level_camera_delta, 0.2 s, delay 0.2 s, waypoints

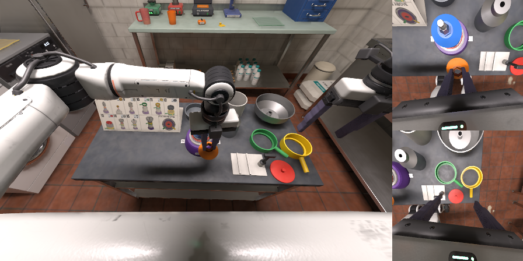R 399 340 244, 0 100 0, 98 0 -20, 104. L 47 425 234, 1 100 1, 99 -1 11, 24. Base. Camera 589, 0 81 58, 100 0 0

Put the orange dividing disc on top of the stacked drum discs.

R500500500500500500500 L496451519500496501495 B500500500
